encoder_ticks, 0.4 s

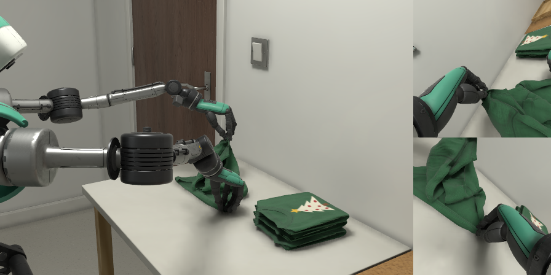R joints 104 38 -107 87 62 -47 59, 651 -130 16, 1 6 -100, 99 10 2, 0, tips 16 39 125, 22 52 126, 3 49 125, -13 47 122, -28 49 109. L joints 89 16 -61 49 76 -44 -14, 775 36 150, 28 -21 -94, -74 57 -35, 0, tips 14 -43 125, 22 -54 126, 2 -49 126, -13 -47 122, -27 -49 110. Torso joints 185. Base. Camera -24 -1119 593, 51 81 -30, 85 -53 1
3226,2486,825,3036,2748,1517,2720,0,16,39,125,22,52,126,3,49,125,-13,47,122,-28,49,109,3061,2225,1354,2600,2912,1548,1884,0,14,-43,125,22,-54,126,2,-49,126,-13,-47,122,-27,-49,110,185,0,0,2048

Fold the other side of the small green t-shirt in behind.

3224,2485,824,3034,2748,1519,2719,0,20,77,106,19,30,116,5,40,120,-13,48,122,-28,49,109,3036,2177,1325,2537,2790,1685,2012,0,19,-79,106,19,-31,115,5,-39,120,-13,-47,121,-27,-49,110,185,0,0,2048
